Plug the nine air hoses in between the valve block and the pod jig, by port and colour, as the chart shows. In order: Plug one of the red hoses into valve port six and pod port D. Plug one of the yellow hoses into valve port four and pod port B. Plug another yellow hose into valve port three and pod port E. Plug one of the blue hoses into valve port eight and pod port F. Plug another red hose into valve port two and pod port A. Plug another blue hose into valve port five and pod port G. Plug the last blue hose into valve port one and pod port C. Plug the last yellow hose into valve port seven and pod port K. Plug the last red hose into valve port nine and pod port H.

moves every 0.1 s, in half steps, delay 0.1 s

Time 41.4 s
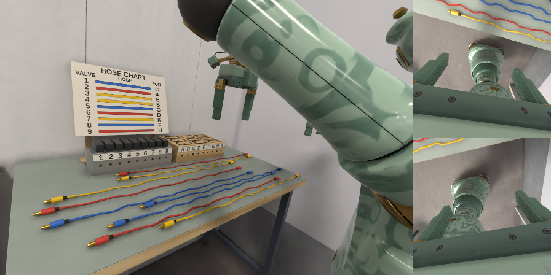C512 R604523428501600500573500569110e666490457 L521515383500600499573500569110e501471314

hold
R501492498 L501492498e505486497
R503478497e506472492 L503478497e515462492
R503460497502500501500e510452488 L503458497502500501500e523442488
R503450497e509446487 L503448497e525436490
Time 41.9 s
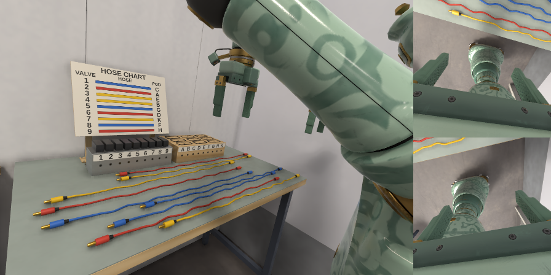C512 R604518428501600500573500569110e667484455 L521510382500600499573500569110e504464313

R501450498e508448488 L501450498e522440493
R500458500e506452490 L500458500e517448496
R499466502e505458491 L499466502e511456499
R499480502e504468495 L499482502e506468500
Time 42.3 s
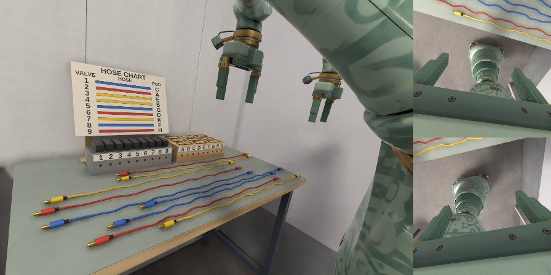C512 R604509428500600500573500569110e668474453 L521501382500600500573500569110e508453311

R499496502498500499500
hold
R500500500500500500500
hold
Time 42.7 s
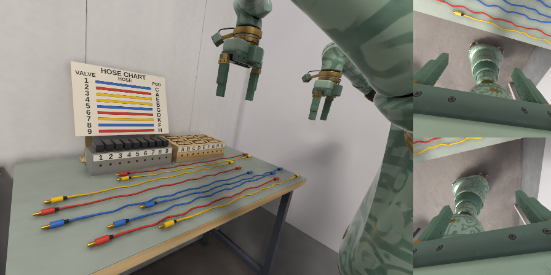C512 R604509428501600499573500569110e669472453 L521501383500600500573500569110e508451311

L501496498500500500500
hold
B503499500
R500498500 B506498500
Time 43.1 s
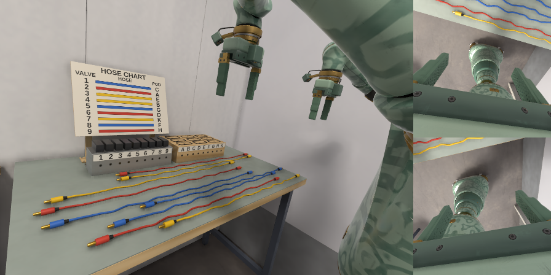C512 R604508428501600500573500569110e668472453 L521500383500600500573500569110e508451312

B508498499
B511497499
B514496499
B516495499
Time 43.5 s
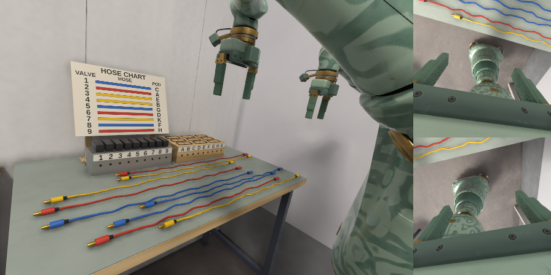C512 R602508432501600499573500569110e667472457 L519500387500600500573500568110e506451316

B518495499
B520495499
B522494498
B524493498
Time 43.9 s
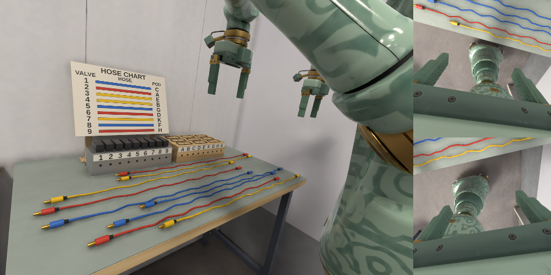C512 R598508440501600499573500568110e663472465 L515500395500600500573500568110e502451325

B526492498
B527492498
B528492498
B528492498
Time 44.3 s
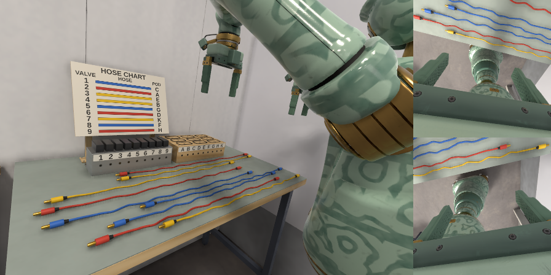C512 R594508451501600499573500568110e658472475 L510500407500600499574501568110e496451336

B528492498
B529492498
B529492498
B528492498
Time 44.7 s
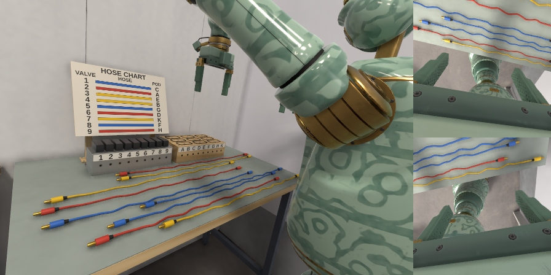C512 R589508462501600499574500567110e653472486 L504500419500600499574500567110e490451348

B527492498
B527493498
B525493498
B524493499
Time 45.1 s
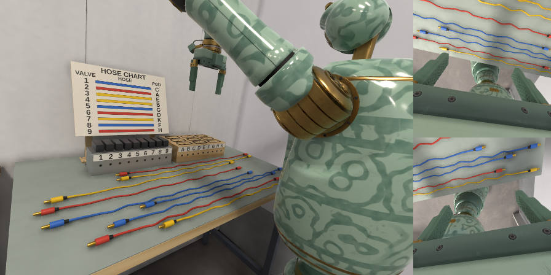C512 R584508473501600499574500567110e649472496 L499500430500600499574500567110e485451359

B522494499
B520494498
B518495498
B516496499
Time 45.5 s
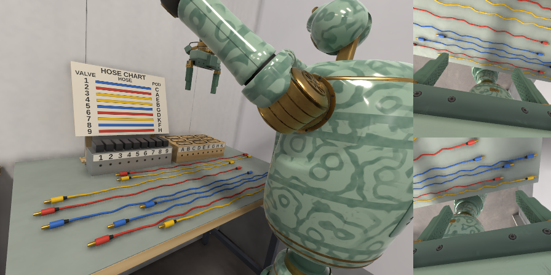C512 R580508481501600499574500567110e645472504 L496500438500600499575501566110e481451368

B513496499
B510497500
B508498500
B505499500
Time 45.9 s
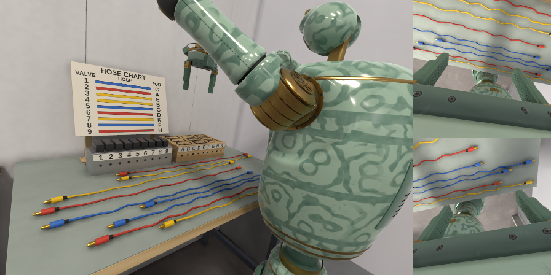C512 R578508486501600499575500567110e643472509 L494500443500600499575501566110e479451372

hold
hold
hold
hold
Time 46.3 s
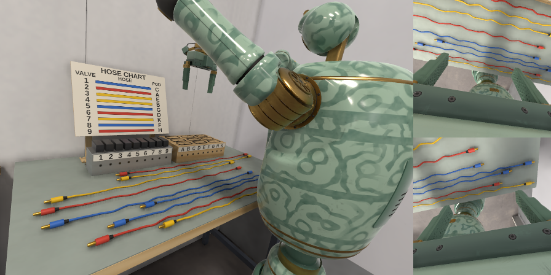C512 R578508486501600499575500567110e643472509 L493500443500600500575500566110e479451373

hold
E500501
E503515
E508537
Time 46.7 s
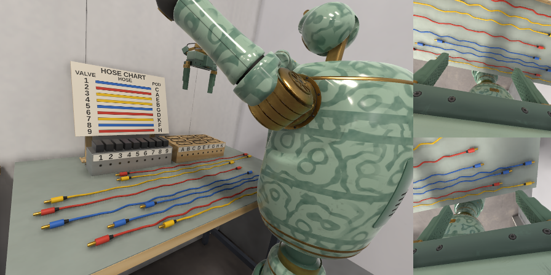C512 R578508486501600499575500567110e643472509 L493500443500600499575500566110e479451373

E512555
E512554
hold
hold
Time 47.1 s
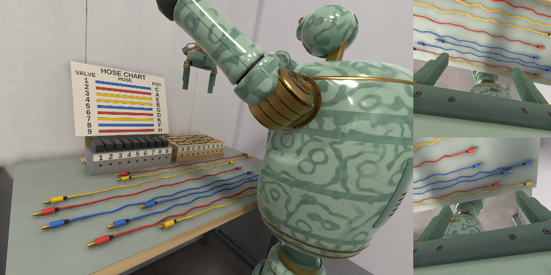C512 R578508486501600499575500567110e643472509 L493500443500600499575500566110e479451373

hold
hold
hold
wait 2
R501502520500502500460 L480502495500498500460
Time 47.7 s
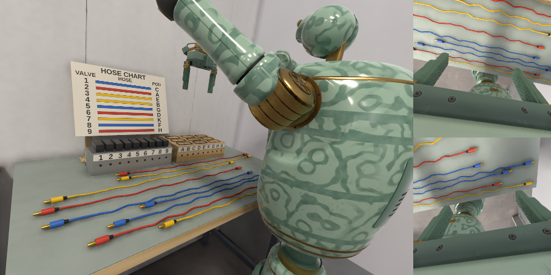C512 R578508486501600499575500567110e643472509 L493500443500600499575500566110e479451373

R503506545500504500460 L457508494501494501460
R503516575503514500460 L433526491503482503460
R504528595506524500460 L419544489506470505460
R504540600508532500460 L421552489505464507465
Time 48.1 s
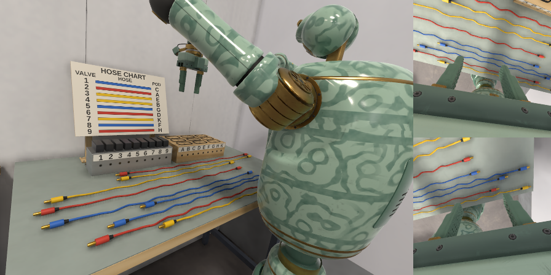C512 R578512500501600500581499559042e647475509 L480506441498600502566500575033e474455369

R504548595508536500485 L431554490506464508500
R505550585508538500500 L441554491506462508500
R506550578508538500500 L446554492507462507500
R504552571510538501500 L450556493507462507500
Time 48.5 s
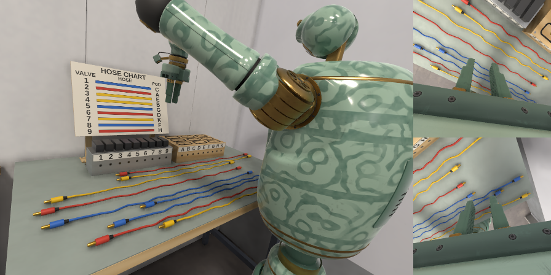C512 R579522519502600505593496535027e648480510 L467518440492600504543500590027e470461365

R502552566510538501500 L453556493507464507500
R502552564510538501500 L454556494506464508500
R502554558508538500500 L457556494506462508500
R502554555508538500500 L459558492507462507500
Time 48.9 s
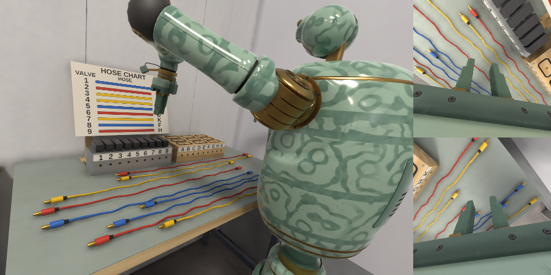C512 R579533532505599510600495508027e647485511 L457530438486599505517497599027e468466363

R502554555510540501500 L460558494507462507500
R502554555510540501500 L460558494507462507500
R501556552508538500500 L461558495506464508500
R501556549508538500500 L463558496506464508500
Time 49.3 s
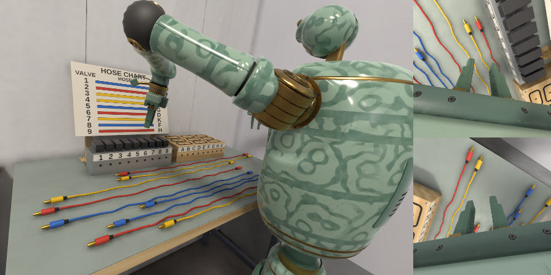C512 R580545544509599513598494479027e643490513 L449543437479598505489492599027e466472364

R501556549510538501500 L464562495507464507500e488542511
R500558548510538501500 L464562495507462507500e488546511
R501560547510538501500 L463564494507462507500e492536515
R500562545508538500500 L466566496506464508500
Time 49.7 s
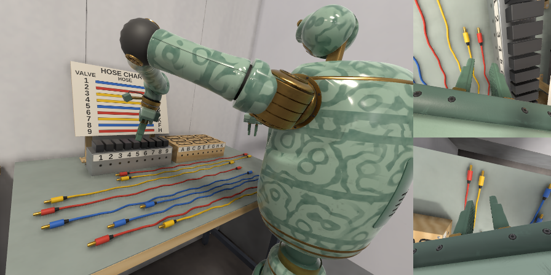C512 R580557554513598516588496453027e637497514 L441556436473596503462487592027e464479367

R503566545508538500500 L467568495506464508500
R501572544510538501500 L469574496507462507500
R501576538509536502500 L469578496507464507500e497554521
R499562526507524501500 L479562497504476504500e498548511
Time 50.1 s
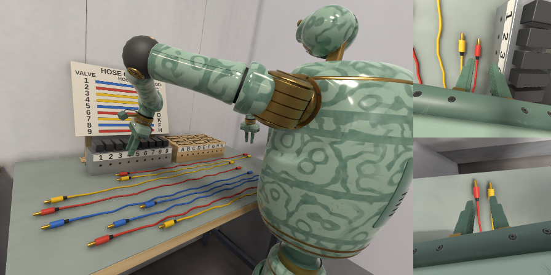C512 R580572564518597517572498430027e628505514 L434572435468595499440481578027e464488372

R499540513504512501500 L491540498503488503500e499532507
R500518503 L499518499
R501506499501502501500
hold
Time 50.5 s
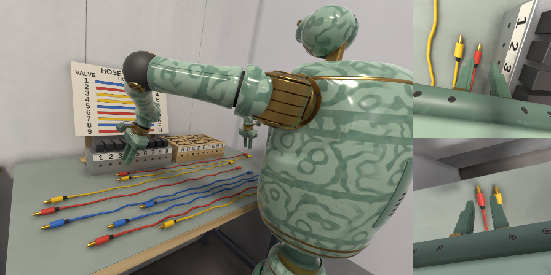C512 R580578565519597517567500426027e625508513 L432578435467594498436479574027e463493373

hold
R500498500
hold
hold
L501498499
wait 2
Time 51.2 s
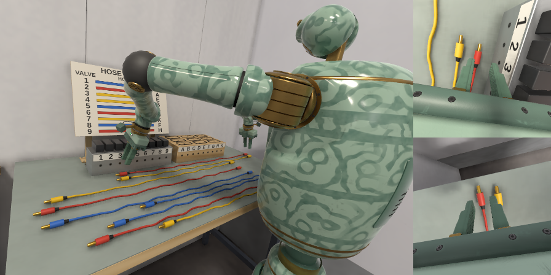C512 R580578565519597517567500426027e625508513 L433578435467594498436479574027e463492373

R497516500 L497516500
R496534502 L493536502500498500500
R493548502499502499500 L493554502
R496550502 L496556502500498500500
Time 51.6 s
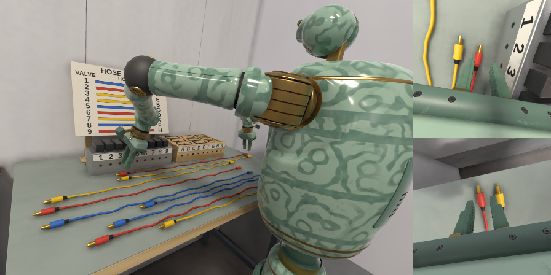C512 R579584566519597517567500426027e622512512 L431585435468595498435479573027e464497375

R497538500 L500542500
R500522500 L503522497
R500510500 L509508490500500500500
R501504499 L517502481499500499500
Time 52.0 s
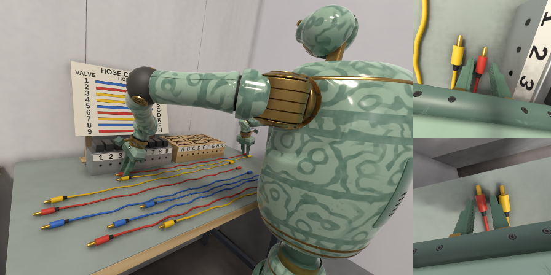C512 R579590566520597517567499425027e619515511 L432591435468595497435480573027e464501376

R501502499 L520500478496500496500
R501502499 L519502476493500493500
R500504500 L512502484490500491500
R500504500 L508504491488500489500
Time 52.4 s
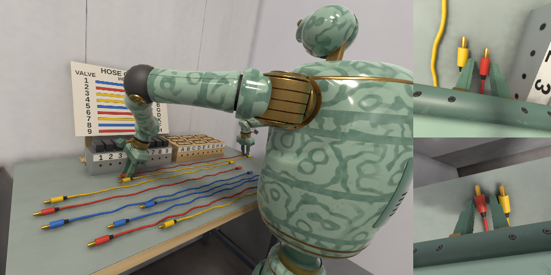C512 R579591566519597517567499425027e619516511 L435592430472596493434486574027e464500374

R500504500 L505508497485500487500
R500504500 L504508498484500485500
L501506499488500489500
hold
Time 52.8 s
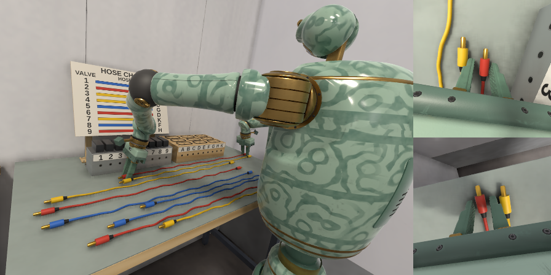C512 R579592566519597517567500425026e619516511 L436593430481597483434500575027e466502380

L500504500
hold
R501502499500500500473 L500504500501500501473
hold
